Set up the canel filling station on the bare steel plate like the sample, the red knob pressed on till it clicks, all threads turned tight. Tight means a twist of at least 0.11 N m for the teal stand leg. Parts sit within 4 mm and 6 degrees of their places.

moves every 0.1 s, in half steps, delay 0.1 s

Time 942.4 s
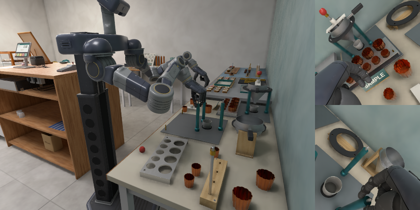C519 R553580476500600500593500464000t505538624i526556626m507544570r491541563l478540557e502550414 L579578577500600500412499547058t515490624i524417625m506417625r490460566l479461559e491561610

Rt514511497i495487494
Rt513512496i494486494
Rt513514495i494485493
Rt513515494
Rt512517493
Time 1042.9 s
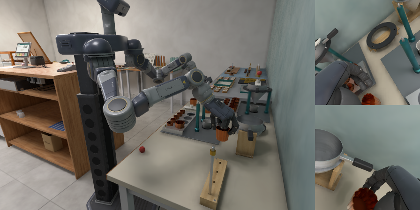C519 R563584417510599514584499446046t515516624i524576625m506576625r490541557l478541551e470554385 L570579538499600501412499547044t515482624i524424626m507424625r490460566l478461559e501564602

R442478597502468501500i500493499r500502499e502500501
R444478599502468501500e507498503
R444478599502466501500e515496507
R445478597500466500500e521496509
R445478597500468500500e531494515
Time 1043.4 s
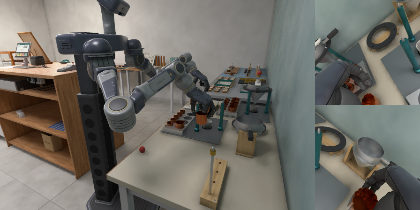C519 R548578444505599516597500475045t515516624i524576625m506576625r490543556l478542550e470553385 L570579538499600501412499547044t515482624i524424626m507424625r490460566l478461559e501564602

R445476597502468501500e537490517
R445476597502468501500e542488521
R443478596500468500500e548486526
R445482597500468500500e553488533
R458502597502470501500e553498543
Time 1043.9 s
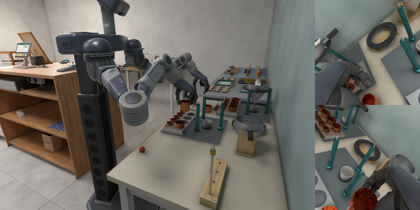C519 R534573471500599517600500505045t514516624i524576625m506576625r490543556l478542550e481551390 L570579539499600501412499547044t515482624i524424626m507424625r490460566l478461559e501564602

R476528594502474501500e546510548
R503562572500482500500e526528541
R525584549500492500500e508538532
R533588532e498540524
R532580521501500498500e495536519
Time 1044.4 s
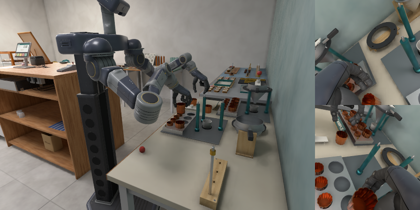C519 R533587491495599516598501522045t514516624i524576625m506576625r490543556l478542550e491555401 L570579539499600501412499547044t515482624i524424626m507424625r490460566l478461559e501564602

R520562511501500498500e491528511
R507542503
R501520498t502514498m500493499
R500506497
hold
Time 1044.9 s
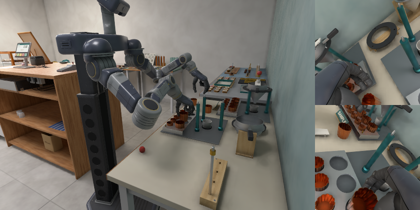C519 R537599493496599517597500522045t515516624i524576625m506576626r490543556l478542550e489561404 L570579539499600501412499547044t515482624i524424626m507424625r490460566l478461559e501564602

hold
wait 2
R497498497
R498498496
hold
hold
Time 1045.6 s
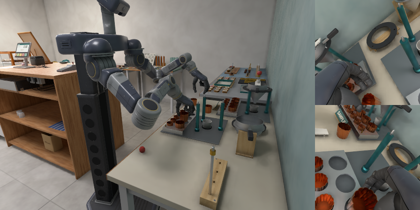C519 R537599493496599517598500522045t515516624i524576625m506576626r490543556l478542550e489561404 L570579539499600501412499547044t515482624i524424626m507424625r490460566l478461559e501564602

hold
R500504500497500503500
R499514502495500506500
R499520502
R499524502499500502500
R498526499
